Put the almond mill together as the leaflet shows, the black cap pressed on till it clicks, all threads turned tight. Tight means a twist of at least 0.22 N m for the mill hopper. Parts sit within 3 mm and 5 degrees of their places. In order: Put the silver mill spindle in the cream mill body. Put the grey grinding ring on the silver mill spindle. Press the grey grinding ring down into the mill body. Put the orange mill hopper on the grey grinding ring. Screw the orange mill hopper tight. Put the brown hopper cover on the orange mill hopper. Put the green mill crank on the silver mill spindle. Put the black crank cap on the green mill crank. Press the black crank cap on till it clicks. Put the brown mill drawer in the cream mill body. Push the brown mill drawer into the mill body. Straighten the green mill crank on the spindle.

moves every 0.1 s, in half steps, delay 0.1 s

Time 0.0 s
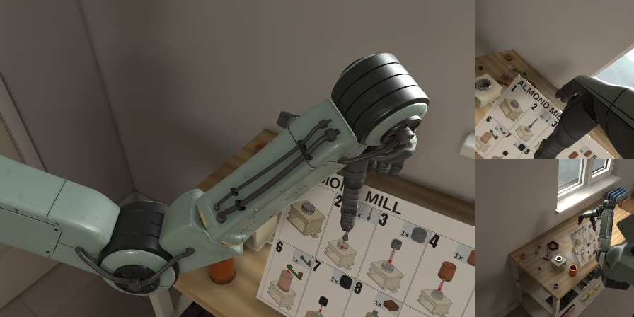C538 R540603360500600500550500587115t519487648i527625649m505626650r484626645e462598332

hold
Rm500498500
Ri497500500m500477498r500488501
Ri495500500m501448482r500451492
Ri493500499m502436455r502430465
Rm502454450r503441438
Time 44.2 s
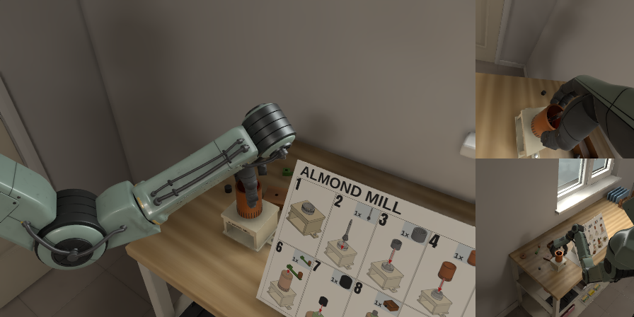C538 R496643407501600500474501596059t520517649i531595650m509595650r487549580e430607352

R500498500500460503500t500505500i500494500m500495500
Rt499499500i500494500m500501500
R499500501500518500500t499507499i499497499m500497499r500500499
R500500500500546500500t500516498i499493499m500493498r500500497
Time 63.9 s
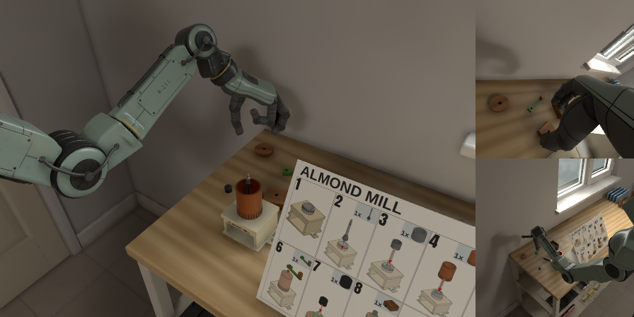C538 R504632452500600499600500510067t519513649i530599650m508599650r487548579e420600382

R509522573501462499500
R512520573501462499500
R511520571503464500500t500499500m500501500
R511520571503464500500
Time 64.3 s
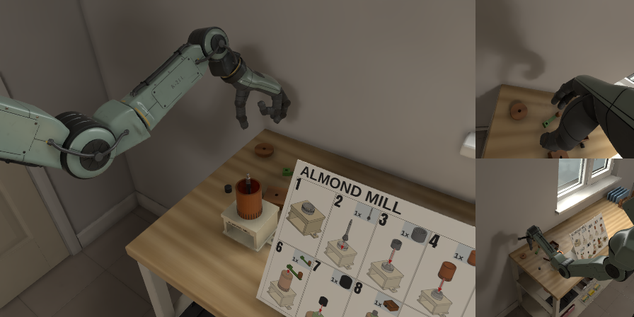C538 R506636467500600498593501538067t519513649i530599650m508599650r487548579e424594388

R509522570503464500500
R510520564503466500500
R507516553503472500500
R504508529503486500500
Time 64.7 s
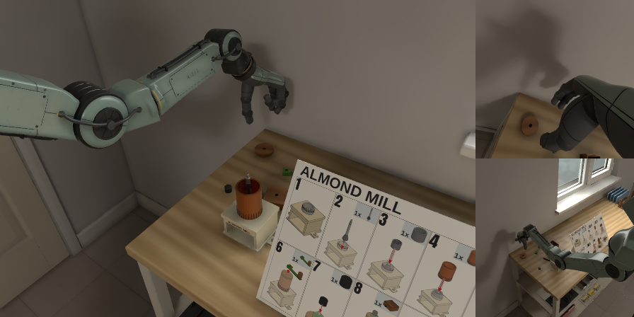C538 R508640482500600499579501561068t519513649i530599650m508600650r487548579e430584395

R501504507503496500500
hold
hold
hold
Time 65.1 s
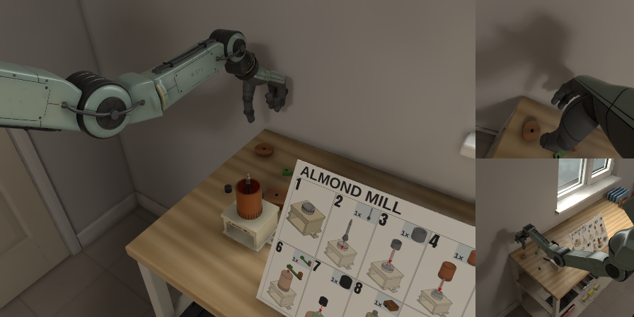C538 R508641484500600500577500564068t519513649i530599650m508600650r487548579e432580397

R500510500e500510500
R500524500e500524500
R500540500e500536500
R500550500e500542500
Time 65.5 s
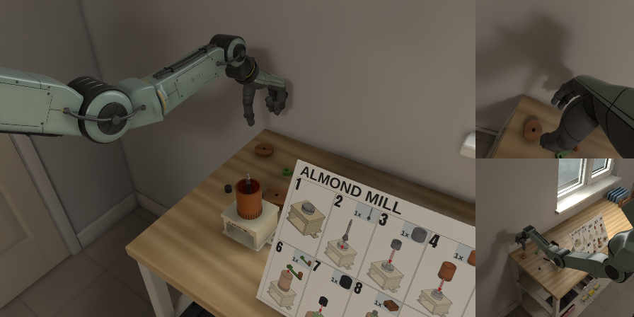C538 R508645484500600500577500564068t519513649i530599650m508600650r487548579e432582397

R500550500e500542500
R500542500e500542500
R500540500e500542500
R500540500e500542500
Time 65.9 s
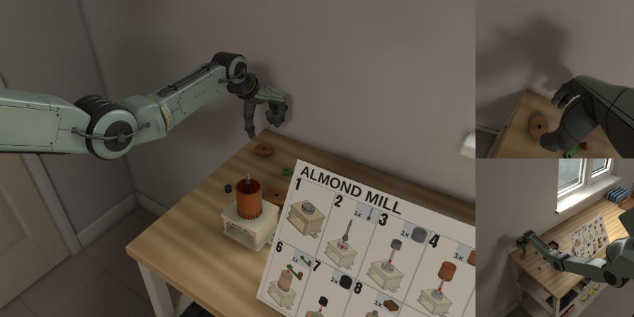C538 R509655484500600500577500564068t519513649i530599650m508600650r487548579e432591397

R500532500e500542500
R500516500e499530499
hold
R500498500
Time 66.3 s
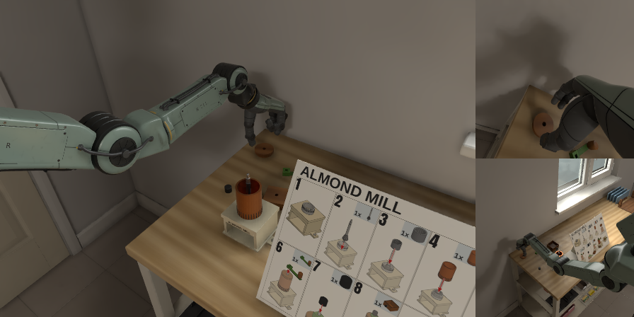C538 R509661484500600500577500564068t519513649i530599650m508600650r487548579e432600397

hold
hold
R500514500
R499528499
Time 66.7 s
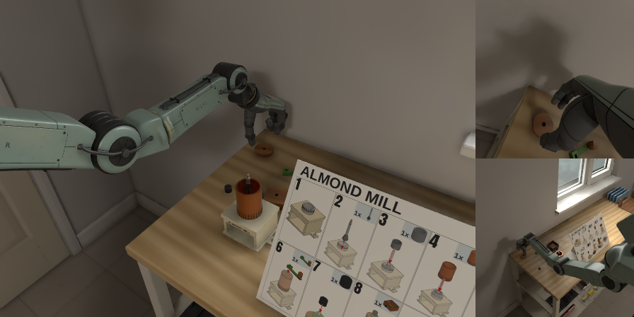C538 R509661484500600500577500564068t519513649i530599650m508600650r487548579e432600397

R499540499
R499546499t500501500i500498500m500498500
R500542500t500504500i500495500m500495500
R500532500
